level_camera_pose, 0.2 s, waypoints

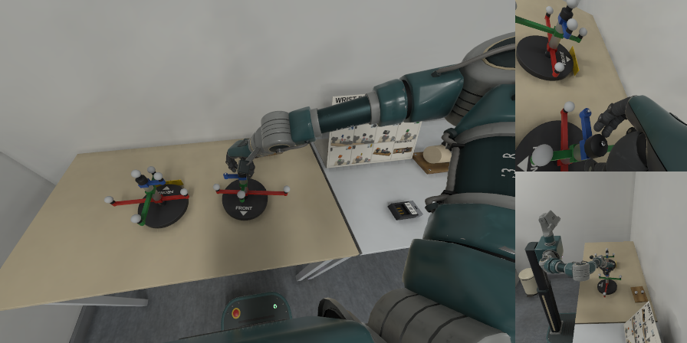R -51 445 347, 1 100 1, -83 0 56, 38, tips 14 21 124, 23 73 125, 6 73 126, -10 40 66, -22 40 59. Base. Head -8 52. Camera 630, 0 79 61, 100 0 0
R487611337501600501417500556038t500500500i500500500m500500500r500500500l500500500 B500500500 E500500

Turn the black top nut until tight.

R487611337501600501418500557034t501503500i500497500m500496499
